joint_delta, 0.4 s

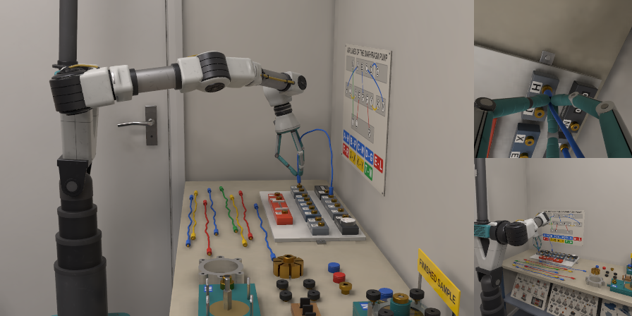R joints 103 -6 -119 42 -76 71 -119, 724 105 86, 26 -9 -96, 94 -23 27, 1, tips 0 -12 198, 5 0 201, -4 2 200. Torso joints 309. Base. Camera 351 -1933 583, 8 97 -21, 100 -8 0

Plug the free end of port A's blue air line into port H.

R462493527409545538411507t500508497i483493492m516491493 B500500500
